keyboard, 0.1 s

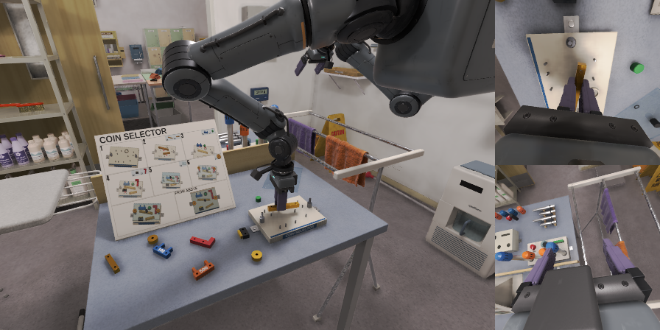R 259 128 1163, -27 72 64, 92 0 39, 94. L 98 487 680, 0 100 0, -21 0 98, 13. Base. Camera 547, -1 45 90, 100 2 0

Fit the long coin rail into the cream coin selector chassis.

L> x13
